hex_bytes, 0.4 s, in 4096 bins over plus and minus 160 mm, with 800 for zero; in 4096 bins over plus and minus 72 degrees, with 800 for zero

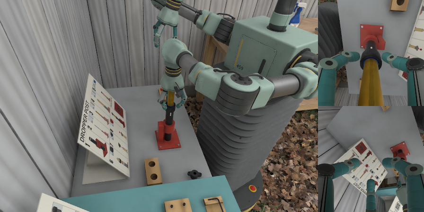R 15 389 874, -29 95 -8, 56 10 -82, 50, tips 0 -33 146, 29 16 146, -29 16 146. L 63 562 662, 0 100 0, -73 0 -68, 49, tips 0 32 146, 29 -16 147, -28 -16 147. Base. Camera 799, 2 66 75, 100 -3 0

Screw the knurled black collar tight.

800800800800800800A5D8008008008008008008008008007FD8048008067FF37FA77800800800800800800800800800800800800
